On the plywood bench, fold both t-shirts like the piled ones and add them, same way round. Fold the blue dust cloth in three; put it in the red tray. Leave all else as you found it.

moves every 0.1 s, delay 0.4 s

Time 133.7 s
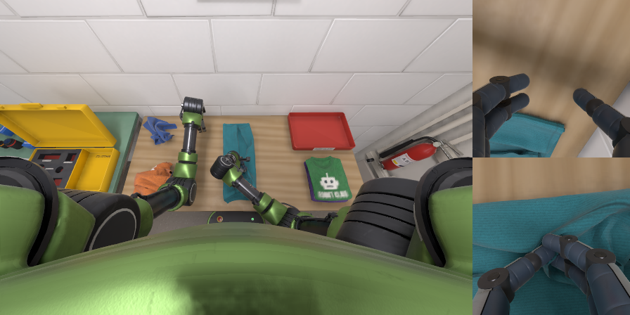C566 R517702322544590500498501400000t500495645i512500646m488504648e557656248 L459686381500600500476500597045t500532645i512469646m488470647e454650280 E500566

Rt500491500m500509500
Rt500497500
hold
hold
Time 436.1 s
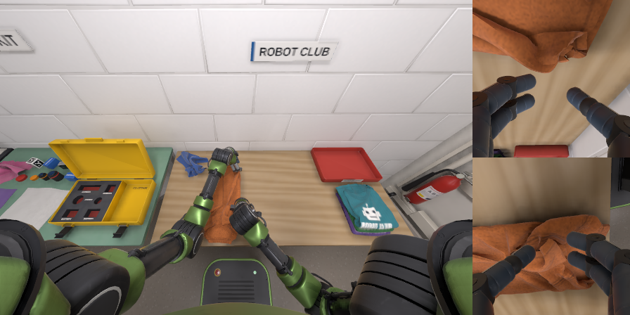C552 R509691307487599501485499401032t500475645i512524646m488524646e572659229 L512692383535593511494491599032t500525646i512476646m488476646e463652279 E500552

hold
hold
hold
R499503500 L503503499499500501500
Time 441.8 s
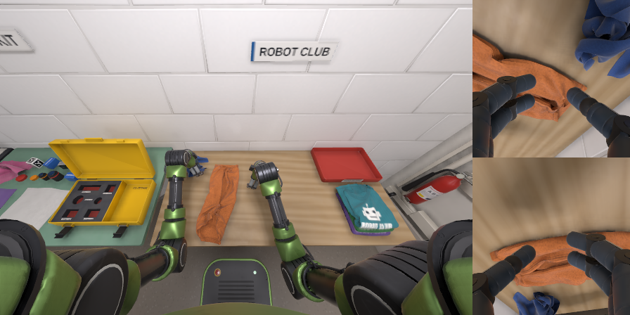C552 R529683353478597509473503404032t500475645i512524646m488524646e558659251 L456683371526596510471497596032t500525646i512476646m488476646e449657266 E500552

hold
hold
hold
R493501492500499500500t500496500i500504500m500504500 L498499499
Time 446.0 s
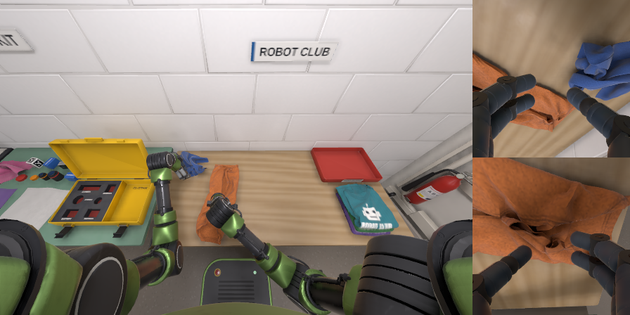C552 R481692314481598501504502400040t500471645i512528646m488528647e558660244 L440680365525596510466499594032t500525646i512476646m488476646e447658264 E500552

R495511504503481496500
R496516503502482494500
R497521502502486494500
R499523501501490495500
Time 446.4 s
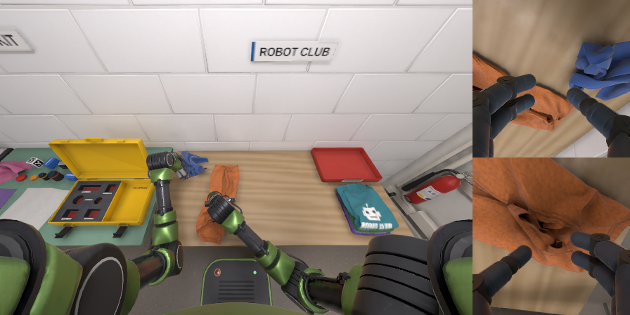C552 R480693316485599500528504404040t500471645i512528646m488528647e557660245 L440680365525596510466499594032t500525646i512476646m488476646e447658264 E500552

R500521500501494496500
R500516499500496498500
R500510499500498499500
hold
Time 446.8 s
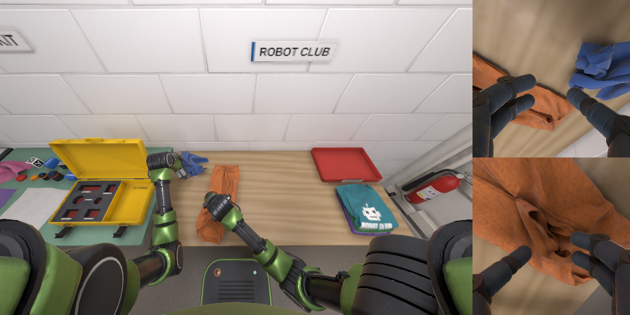C552 R478698317491600500547504412040t500471645i512528646m488528647e555660246 L440680365525596510466499594032t500525646i512476646m488476646e447658263 E500552

hold
hold
Rt500504500i500496500m500496500
Ri500495500m500495500
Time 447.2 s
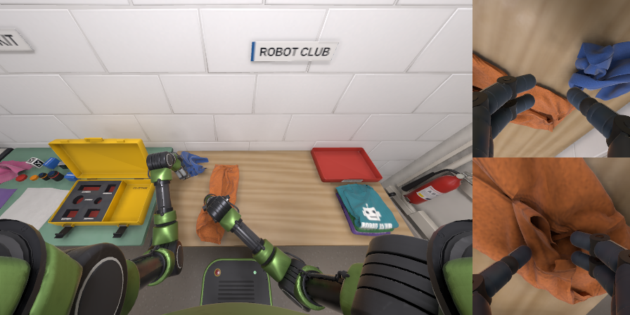C552 R478704317495600500552502415040t500471645i512528646m488528647e555660246 L440680365525596510466499594032t500525646i512476646m488476646e447658263 E500552

Rt500504500m500495500
Rt500504500i500495500m500495500
Rt500504500i500495500m500495500
Rt500504500m500495500
Rt500504500i500495500m500495500
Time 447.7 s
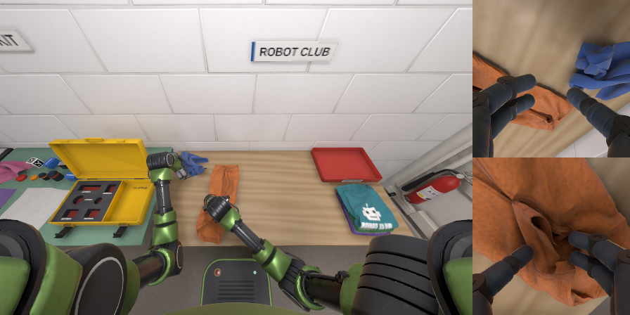C552 R478705318495600500552503415034t500474645i512525646m488525647e555660246 L440680365525596510466499594032t500525646i512476646m488476646e447658263 E500552

Rt500504500i500495500m500495500
Rt500504500m500495500
Rt500504500i500495500m500495500
Rt500504500i500495500m500495500
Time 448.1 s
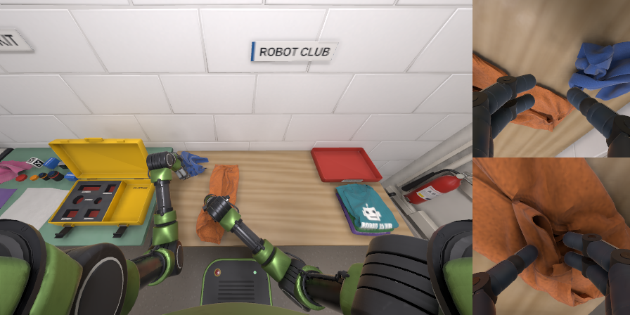C552 R478705318495600500552503415025t500478645i512520646m488520647e555660246 L440680365525596510466499594032t500525646i512476646m488476646e447658263 E500552

Rt500504500i500495500m500495500
Rt500504500i500495500m500495500
Rt500504500i500495500m500495500
Rt500504500i500495500m500495500
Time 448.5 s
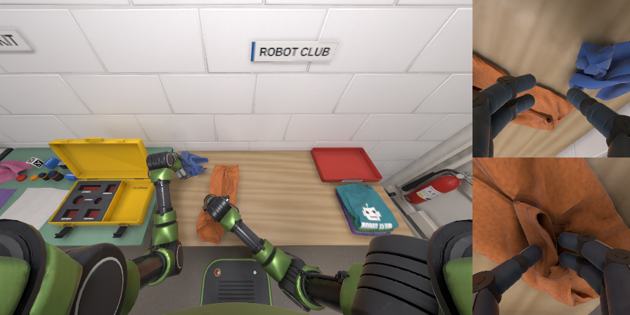C552 R478705318495600500552503415015t500483645i512515646m488514647e555660246 L440680365525596510466499594032t500525646i512476646m488476646e447658263 E500552

Rt500504500i500495500m500494500
Rt500505500i500495500m500494500
Rt500505500i500494500m500493499
Rt500505500i500494500
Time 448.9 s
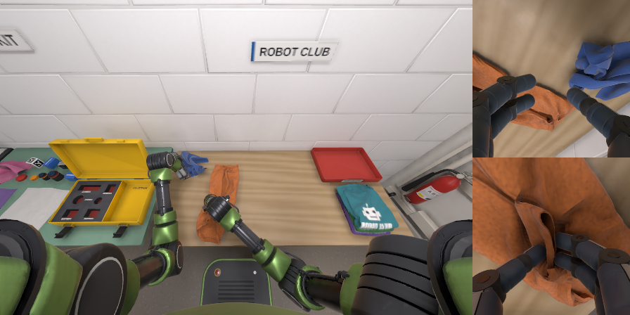C552 R478705318495600500552503415005t500487645i512510647m488509647e555660246 L440680365525596510466499594032t500525646i512476646m488476646e447658263 E500552

Rt500505498i500496498m500494497
Rt500512494i500490495m500488495
Rt500518491i500486493m500483492
Rt500520490i500485492m500482491
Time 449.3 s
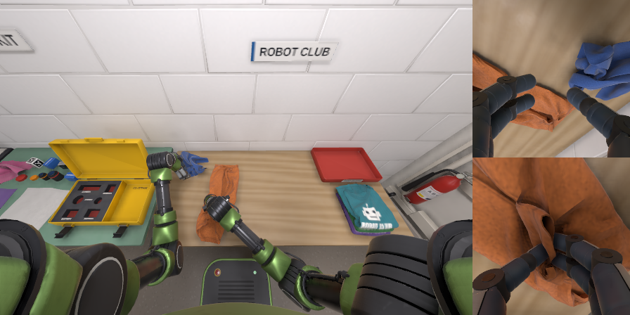C552 R478705318495600500552503415000t500490646i512506648m488506648e555660246 L440680365525596510466499594032t500525646i512476646m488476646e447658263 E500552

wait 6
R503495499
R505490498
R509483498500501500500
R512479497500502500500
R515477497
R516477497500502499500
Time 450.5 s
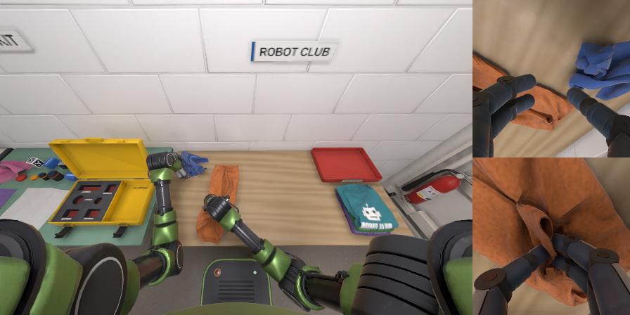C552 R478704318495600500552503415000t500492646i512503647m488504648e555660246 L440680365525596510466499594032t500525646i512476646m488476646e447658263 E500552

R518478497500502499500
R519479497500503499500
R520480496500503500500
R521481496500503500500
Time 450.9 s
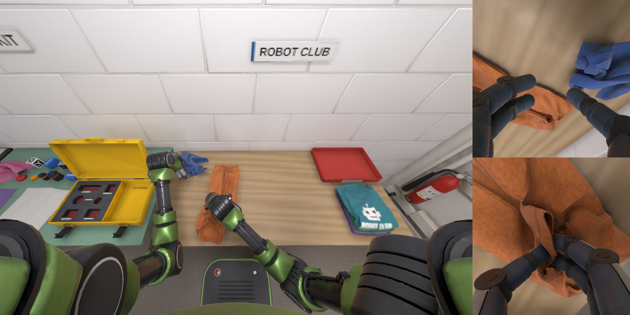C552 R482698317494600500551503414000t500492646i512503647m488504648e557660245 L440680365525596510466499594032t500525646i512476646m488476646e447658263 E500552

R522482496500503500500
R523483497500503500500
R524485497500504500500
R526487497500504500500
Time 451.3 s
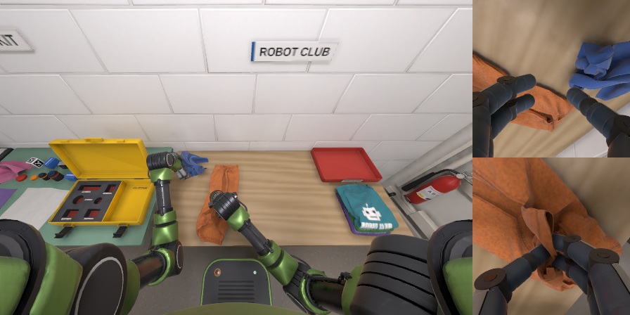C552 R488691316495600500548502413000t500492646i512503647m488504648e559660242 L440680365525596510466499594032t500525646i512476646m488476646e447658263 E500552

R527491496500505499500
R528495496499505499500
R528498496499506499500
R528499497500506500500
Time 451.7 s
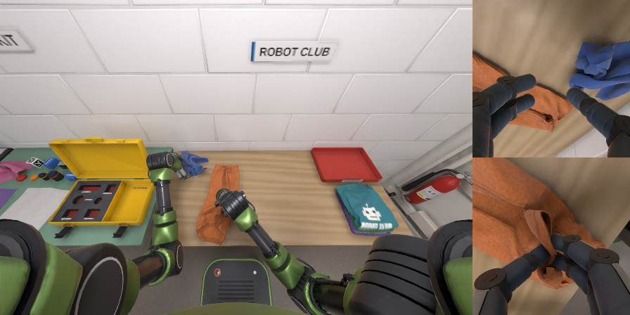C552 R495686315495600500545503411000t500492646i512503647m488504648e562660240 L440680365525596510466499594032t500525646i512476646m488476646e447658264 E500552

R528500497500507500500
R528501497500507500500
R524501497500506500500
R518501498500505500500
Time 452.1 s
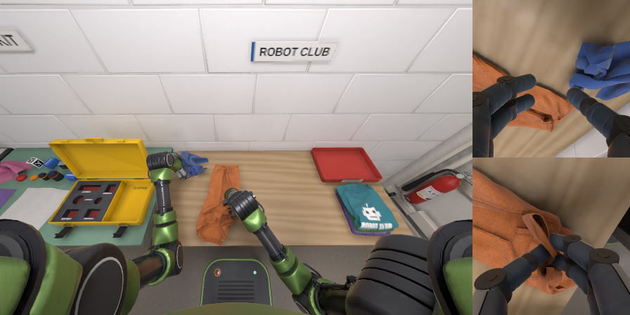C552 R505684314495600500539502408000t500492646i512503647m488504648e566660235 L440680365525596510466499594032t500525646i512476646m488476646e447658264 E500552

R511501498
R505500499500502499500
hold
hold
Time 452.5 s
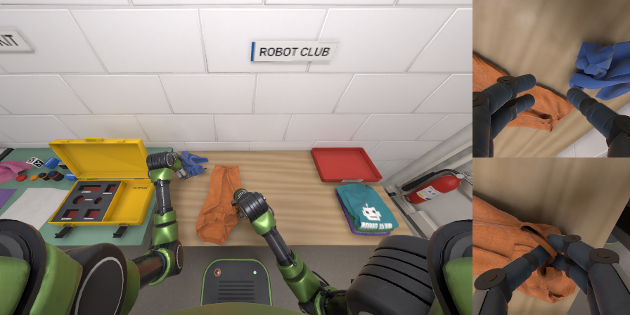C552 R512684313495600500533502406000t500492646i512503647m488504648e568659231 L440680365525596510466499594032t500525646i512476646m488476646e446658264 E500552

R500500499
hold
hold
hold
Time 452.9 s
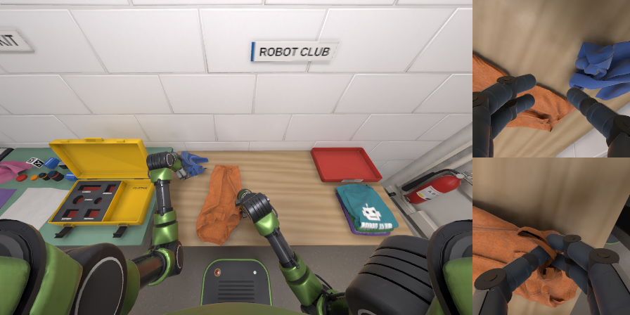C552 R515684313495600500530502405000t500492646i512503647m488504648e569659230 L440680365525596510466499594032t500525646i512476646m488476646e446658264 E500552

R504501499500501501500
R508503499500502502500
R514505499500503503500
R518506500500503504500
R521507500500504504500
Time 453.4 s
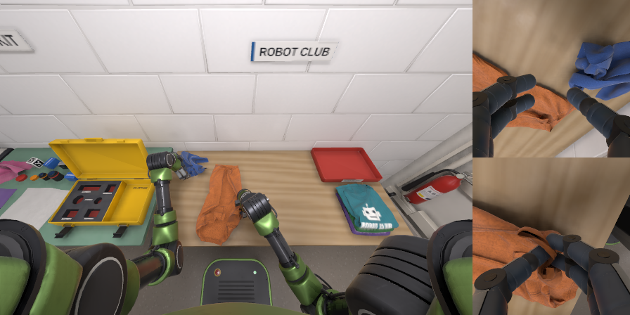C552 R515684313495600500530502405000t500492646i512503647m488504648e569659229 L440680365525596510466499594032t500525646i512476646m488476646e446658264 E500552

R522508500500504504500
R522508500500505504500
R521508500500504503500
R518507500500504503500
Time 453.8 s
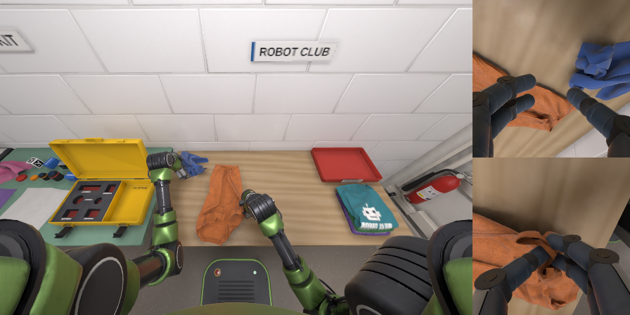C552 R519686313492600500527502404000t500492646i512503647m488504648e570658226 L440680365525596510466499594032t500525646i512476646m488476646e446658264 E500552

R514505500500503502500
R508503500
hold
hold
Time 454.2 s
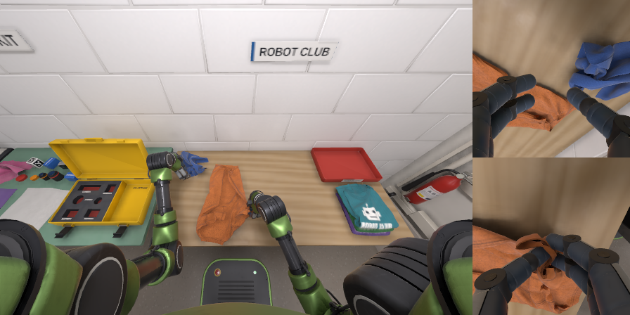C552 R526689314488599500523503403000t500492646i512503647m488504648e570657220 L440680365525596510466499594032t500525646i512476646m488476646e446658264 E500552

hold
hold
hold
hold
R497496498500499500500
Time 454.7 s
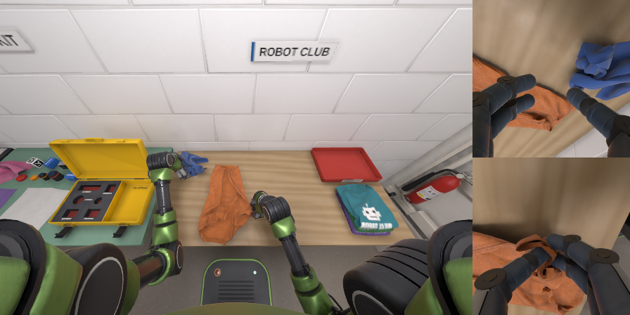C552 R529690314486599500520503402000t500492646i512503647m488504648e569657218 L440680365525596510466499594032t500525646i512476646m488476646e446658264 E500552

R493493498500498500500
R486488498500496499500
R482486498500495499500
R478485497500494498500
R476486497501494498500
R474488497501493498500
R473491497501493497500
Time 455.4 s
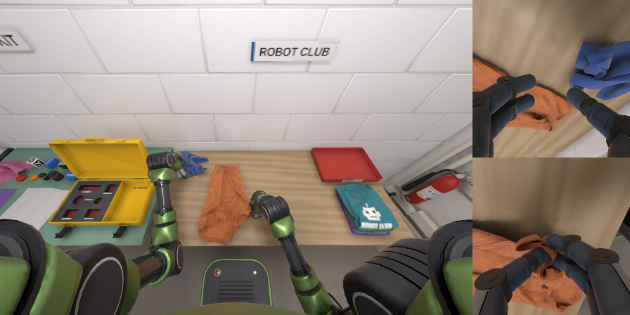C552 R527688313486599500522503403000t500492646i512503647m488504648e570657219 L440680365525596510466499594032t500525646i512476646m488476646e446658264 E500552

R473493497500494497500
R473494497500494497500
R472495497500494497500
R472497497500494496500
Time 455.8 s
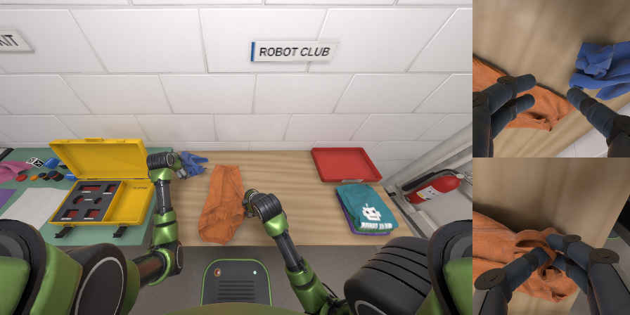C552 R518684313489599500530503405000t500492646i512503647m488504648e569658226 L440680365525596510466499594032t500525646i512476646m488476646e446658264 E500552

R472499497501494496500
R472501497500495495500
R473505497500495495500
R474509498500496495500
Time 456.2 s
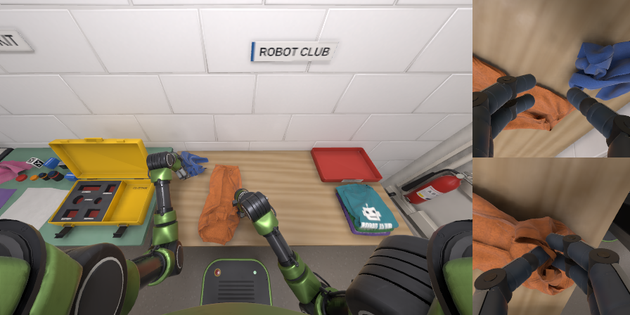C552 R510682312493600499536502407000t500492646i512503647m488504648e568659232 L440680365525596510466499594032t500525646i512476646m488476646e446658264 E500552

R476513498500496495500
R477515499500496494500
R478517498500496494500
R480519498500497494500
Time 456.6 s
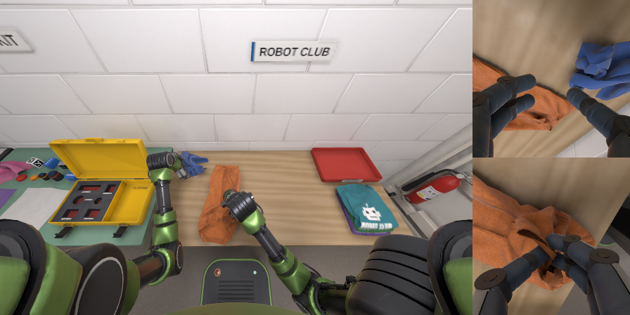C552 R501682312498600499542500409000t500492646i512503647m488504648e564660238 L440680365525596510466499594032t500525646i512476646m488476646e446658264 E500552

R482521499500497494500
R484522499500498494500
R486523499500498495500
R488523499500498495500
